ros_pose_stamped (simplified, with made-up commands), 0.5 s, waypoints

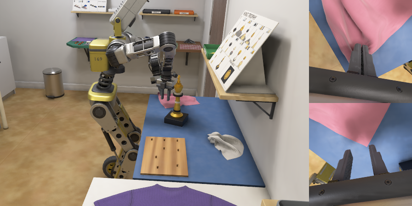R 339 -87 64, 0 0 -100, 84 -54 0, 33. L 325 70 40, 24 -24 -94, -70 -72 1, 1. Base. Camera 204 -1715 751, 4 91 -41, 100 -3 2
right_pose: {position: {x: 0.3388, y: -0.0872, z: 0.0636}, orientation: {x: 0.878, y: 0.478, z: -0.001, w: 0.000}}
right_gripper: {position: 0.0326}
left_pose: {position: {x: 0.3248, y: 0.0695, z: 0.0401}, orientation: {x: 0.913, y: -0.369, z: 0.160, w: 0.068}}
left_gripper: {position: 0.0015}
base: {forward: 0.0000, left: 0.0000, turn_left: 0.000}

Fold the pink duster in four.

right_pose: {position: {x: 0.3531, y: -0.0790, z: 0.0256}, orientation: {x: 0.863, y: 0.505, z: -0.003, w: 0.000}}
left_pose: {position: {x: 0.3247, y: 0.0694, z: 0.0398}, orientation: {x: 0.913, y: -0.369, z: 0.160, w: 0.068}}
left_gripper: {position: 0.0000}
base: {forward: 0.0000, left: 0.0000, turn_left: 0.001}
